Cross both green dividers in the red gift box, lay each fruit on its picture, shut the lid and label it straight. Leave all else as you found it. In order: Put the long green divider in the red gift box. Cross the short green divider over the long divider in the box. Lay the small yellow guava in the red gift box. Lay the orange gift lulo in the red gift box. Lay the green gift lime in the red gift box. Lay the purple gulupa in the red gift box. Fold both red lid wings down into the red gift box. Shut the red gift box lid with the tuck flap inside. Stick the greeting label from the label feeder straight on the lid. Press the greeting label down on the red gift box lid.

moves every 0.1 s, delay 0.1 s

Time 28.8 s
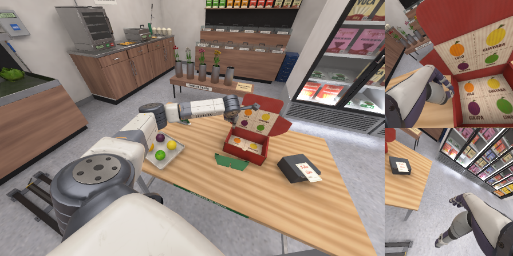C543 R651571218500600500567500574096t515488623i521606624m504606625r487607622l472604602e577491151 L555622388520598494481498402000t514461624i518449625m506456568r490458560l479459554e458579353 E543542

B501498536
L501499499500500501500 B500499517
hold
hold
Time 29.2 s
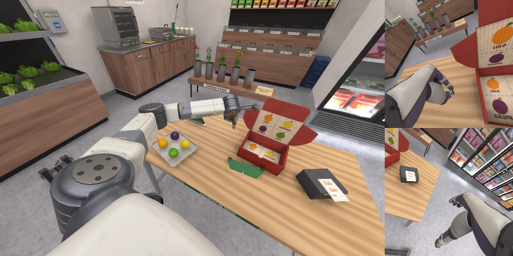C543 R651571217500600500567500574096t515488623i521606624m504606625r487607622l472604602e577491152 L555622388520598494481498402000t514461624i518449625m506456568r490458560l479459554e458579353 E543542

hold
hold
hold
L498503492502501501500t501499500i500501500m500500501r500501501l501500501
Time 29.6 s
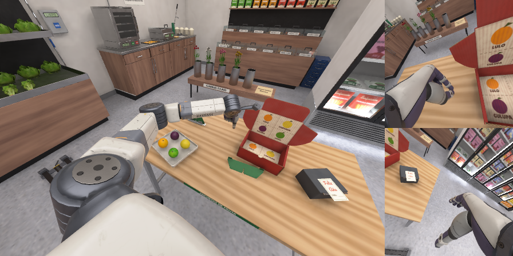C542 R651571218500600500567500574096t515488623i521606624m504606625r487607622l472604602e577491151 L556621388520598494481497402000t514461624i518449625m506456568r490458560l479459554e459579353 E543542

L496507482505501501500t501505500i499493501m500500503r500501503l501501502
L494512472508502502500t501513500i498484501m500500505r500502504l501502503
L493514467509502503500t500515500i498481500m500500505l500502503
L493515466509502503500i499486500m500500502r500501503
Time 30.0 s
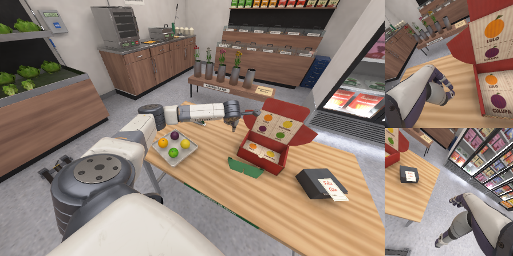C542 R651571218500600500567500574096t515488623i521606624m504606625r487607622l472604602e577491151 L554624382518598499480503402000t515465624i517443626m506456571r490460563l479460556e456581352 E543542

L494514468508502502500i499494500m500500502r500500502l500500502
L493515467508502502500
L492516465508501502500e501510496
L492517463508501502500e504511496
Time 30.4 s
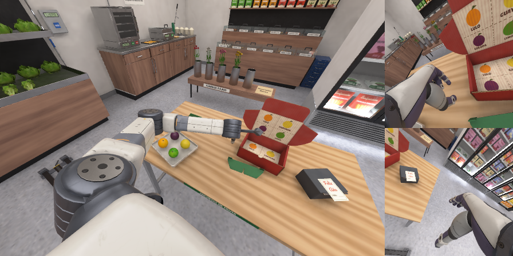C542 R651571218500600500567500574096t515488623i521606624m504606625r487607622l472604602e577491151 L551630369515598511477514404018t515476624i515430626m506456574r490460565l479461559e455585351 E543542

L492518463508502502500e505513495
L494518470506503502500t501499501
L496515479504502502500
L498509490502501501500
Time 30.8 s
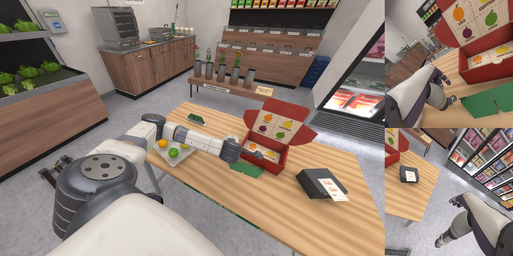C542 R651571218500600500567500574096t515488623i521606624m504606625r487607622l472604602e577491151 L548637355513597521474524407018t515477624i515430626m506456574r490460566l479461559e456590349 E543542

hold
hold
hold
hold
L501509503t500494500i500507500
